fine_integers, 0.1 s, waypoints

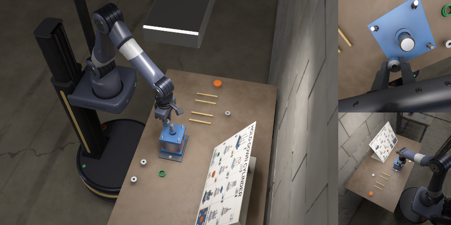R 442 -192 144, 1 0 -100, -19 -98 0, 24. Base. Camera 755 -1036 1345, -21 58 -78, 96 27 -5
44156,-19236,14428,-31272,2937,-106,2361,0,0,0

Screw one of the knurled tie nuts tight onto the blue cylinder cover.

44205,-19180,14507,-31261,3057,-101,2040,30,-14,7
